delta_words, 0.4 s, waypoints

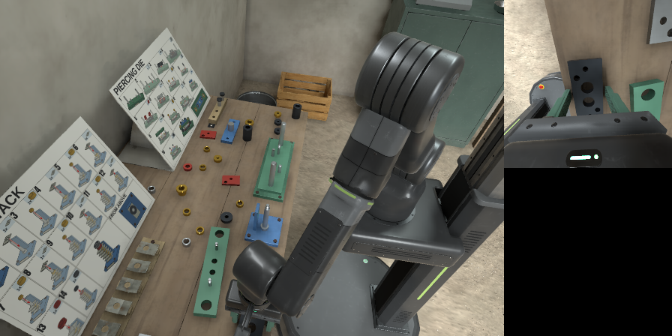R 47 761 301, 0 100 0, -97 0 22, 64. Base. Camera 775, 4 70 71, 100 -6 0

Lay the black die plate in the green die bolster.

R up 2 near 1 tipaway 0 close 21 B500500500
